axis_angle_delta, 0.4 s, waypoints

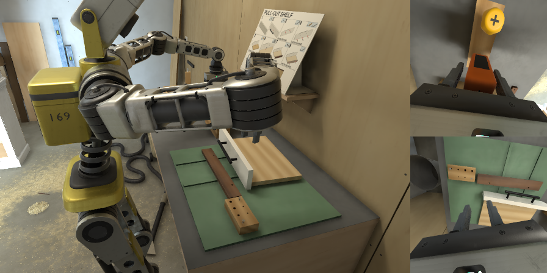R 428 -157 1073, 0 0 -100, -31 95 0, 36. L 542 420 990, 0 0 -100, -100 5 0, 66. Base. Camera 73 -743 1431, 30 83 -48, 94 -33 2

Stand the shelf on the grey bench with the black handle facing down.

right position: 0.0 0.0 0.0
left position: 0.0 0.1 1.7; rotation: -0.04 0.76 -0.65 0.1
base: 0.0 0.0 0.0
